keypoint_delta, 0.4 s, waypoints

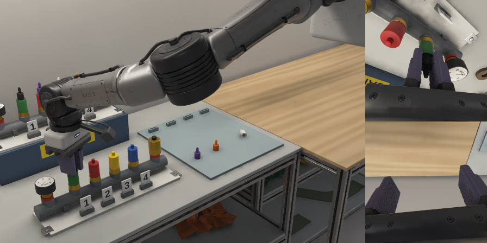R 310 371 1536, 0 100 0, -66 0 -75, 94. L -259 557 905, 0 100 0, -43 0 -90, 16. Base. Camera 1428, 0 44 90, 100 1 0

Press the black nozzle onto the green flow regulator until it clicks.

R500500500 L500500500493500485508500515 B500500500
